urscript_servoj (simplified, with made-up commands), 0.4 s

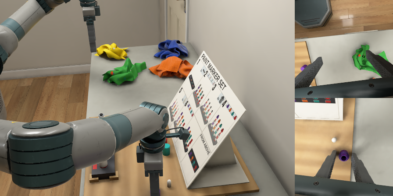R joints 111 46 -123 104 -79 70 62, 599 -293 29, 0 0 -100, -16 -99 0, 45. L joints 116 69 -87 117 -68 109 -127, 456 396 244, 0 0 -100, 0 100 0, 128. Torso joints 583. Camera 496 -974 746, 12 86 -50, 99 -16 -4
right: servoj([1.9458, 0.7953, -2.1488, 1.8174, -1.3850, 1.2144, 1.0752])
right: rq_move(166)
left: servoj([2.0210, 1.1962, -1.5163, 2.0465, -1.1938, 1.9072, -2.2216])
left: rq_move(0)
set_torso([0.583])

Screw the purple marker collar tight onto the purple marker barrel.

right: servoj([1.9454, 0.7950, -2.1488, 1.8158, -1.3841, 1.2153, 1.0736])
right: rq_move(255)
